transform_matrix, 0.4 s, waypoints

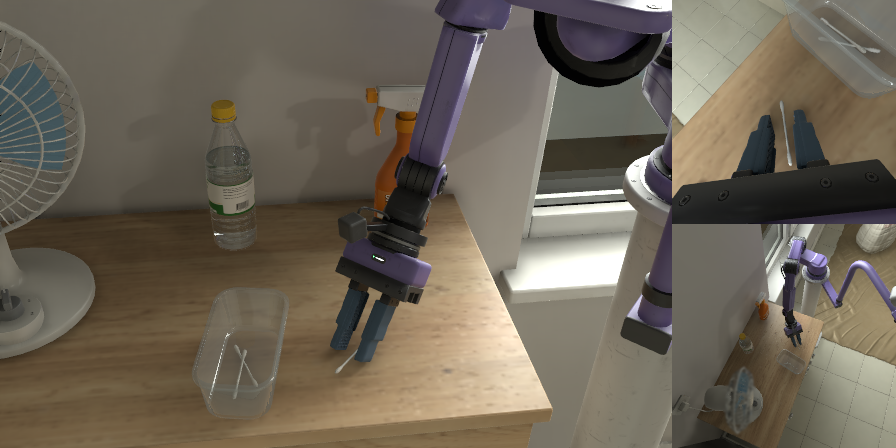R 257 323 18, -3 63 -78, 100 5 0, 24. Camera -112 820 624, 51 -64 -57, -78 -62 0
matrix: -0.044 0.999 -0.031 0.257 0.775 0.053 0.630 0.323 0.630 0.003 -0.776 0.018; gripper: 0.024

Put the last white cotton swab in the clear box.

matrix: -0.044 0.999 -0.031 0.257 0.776 0.053 0.629 0.323 0.630 0.004 -0.777 0.017; gripper: 0.000
